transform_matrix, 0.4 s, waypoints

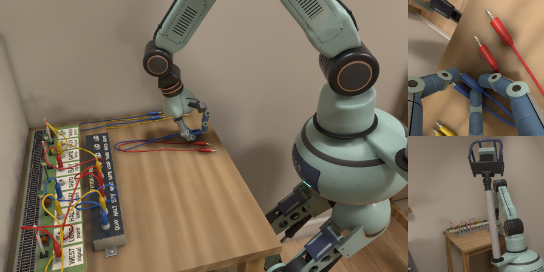R 323 -139 18, -34 0 -94, 94 1 -34, 25, tips 0 -34 147, 11 6 147, -12 7 147. Base. Camera 557 744 612, -24 -80 -55, -96 29 0
matrix: -0.015 0.941 -0.338 0.323 1.000 0.015 -0.004 -0.139 0.001 -0.338 -0.941 0.018; gripper: 0.025; thumb: 0.000 -0.034 0.147; index: 0.011 0.006 0.147; middle: -0.012 0.007 0.147
base: 0.000 0.000 0.000

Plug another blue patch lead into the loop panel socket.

matrix: -0.015 0.786 -0.617 0.324 1.000 0.017 -0.002 -0.138 0.009 -0.617 -0.787 0.019; gripper: 0.023; index: 0.009 0.006 0.146
